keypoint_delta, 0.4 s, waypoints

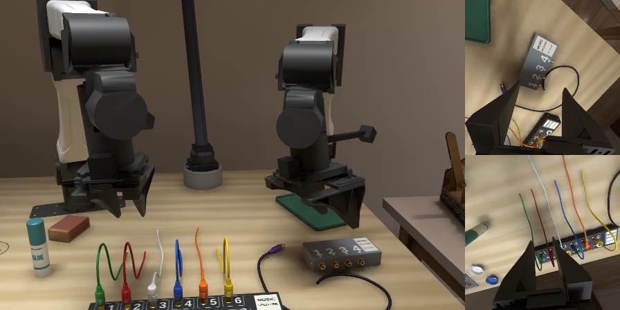R -152 258 563, 6 100 2, 100 -6 -1, 34. L 171 289 609, 14 99 -7, 41 -12 -90, 75. Camera 385, 0 30 96, 100 0 0

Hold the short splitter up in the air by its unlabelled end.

R512500504501500501501500497 L477527497486507509528492524
